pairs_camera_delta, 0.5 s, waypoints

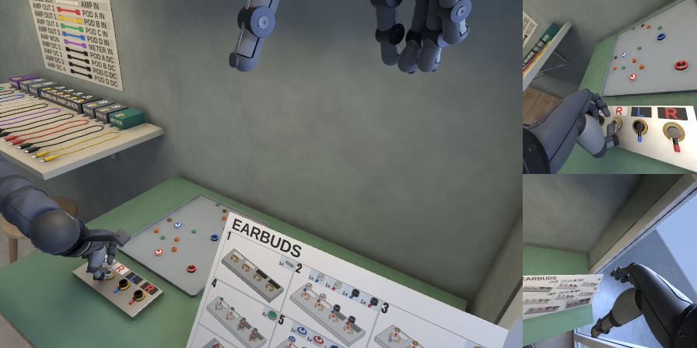R 45 -82 223, -6 87 49, 93 -13 34, 96, tips 15 -12 123, 21 106 124, 4 106 125, -13 107 122, -28 104 102. L -349 217 762, -5 87 49, 3 49 -87, 6, tips 17 -32 106, 18 -63 107, 7 -43 74, -9 -40 66, -21 -39 60. Base. Camera 618, 6 -87 -49

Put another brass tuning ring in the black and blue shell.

R: position x=+0 y=+1 z=+0 | L: position x=+6 y=-20 z=+6 rotation rx=+0.1 ry=+0.0 rz=+0.0 grip=-1 thumb thumb_x=+0 thumb_y=+0 thumb_z=+0 index index_x=+0 index_y=+0 index_z=+0 middle middle_x=+0 middle_y=+0 middle_z=+0 ring ring_x=+0 ring_y=+0 ring_z=-1 little little_x=-1 little_y=+0 little_z=-1 | base forward=+0 left=+0 turn_left=+0.0
